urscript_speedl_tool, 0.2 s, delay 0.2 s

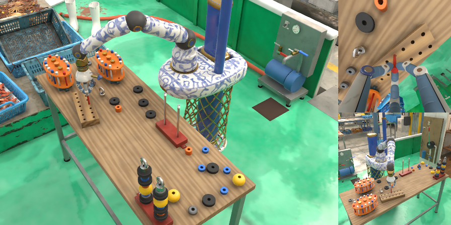R -430 1202 1503, 0 100 -1, -74 0 -68, 9, tips 0 -12 145, 11 6 146, -11 7 146. Base. Camera 1326, 1 67 74, 100 -1 0

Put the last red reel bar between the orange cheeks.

speedl(in_tool([-0.050, -0.167, -0.110, -0.02, -0.01, 0.15]), a=5)
rq_move(216)
set_thumb([0.000, 0.000, 0.000])
set_index([0.000, 0.000, 0.000])
set_middle([0.000, 0.000, 0.000])
set_base([0.000, 0.000, 0.00])
